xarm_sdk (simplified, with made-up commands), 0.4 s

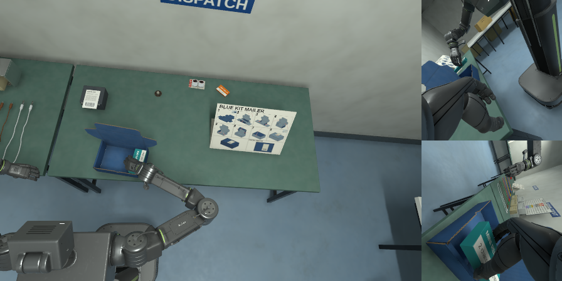R 458 -138 940, 49 -7 -87, 15 99 0, 54, tips 13 -1 105, 17 64 106, 3 66 105, -10 59 102, -23 62 92. L 380 331 939, -1 -1 -100, 10 100 -1, 34, tips 12 -16 104, 18 -63 106, 4 -63 105, -10 -62 102, -23 -65 92. Base. Camera 96 -353 2227, 36 -12 -93, -1 -99 12
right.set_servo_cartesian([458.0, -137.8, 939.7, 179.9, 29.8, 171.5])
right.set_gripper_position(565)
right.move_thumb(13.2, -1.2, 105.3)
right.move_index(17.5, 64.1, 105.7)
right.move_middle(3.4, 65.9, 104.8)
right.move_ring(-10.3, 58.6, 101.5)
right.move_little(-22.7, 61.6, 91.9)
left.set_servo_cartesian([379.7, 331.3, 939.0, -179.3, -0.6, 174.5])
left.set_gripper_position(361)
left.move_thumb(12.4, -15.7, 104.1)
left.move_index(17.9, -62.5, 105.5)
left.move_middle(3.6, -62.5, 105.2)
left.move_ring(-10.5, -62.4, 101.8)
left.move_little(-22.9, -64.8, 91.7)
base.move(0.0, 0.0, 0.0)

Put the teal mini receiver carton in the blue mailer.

right.set_servo_cartesian([473.3, -90.5, 938.8, 179.7, 29.9, 171.3])
right.set_gripper_position(409)
right.move_thumb(13.7, 15.9, 106.2)
right.move_index(16.8, 46.3, 101.8)
right.move_middle(3.5, 64.8, 104.7)
right.move_ring(-10.3, 58.7, 101.5)
right.move_little(-22.7, 61.4, 91.9)
left.set_servo_cartesian([379.6, 331.6, 938.9, -179.2, -0.7, 174.5])
left.set_gripper_position(362)
left.move_thumb(12.3, -15.9, 104.1)
left.move_index(18.0, -63.1, 105.6)
left.move_middle(3.7, -63.0, 105.3)
left.move_ring(-10.4, -62.4, 101.8)
left.move_little(-22.9, -65.0, 91.5)
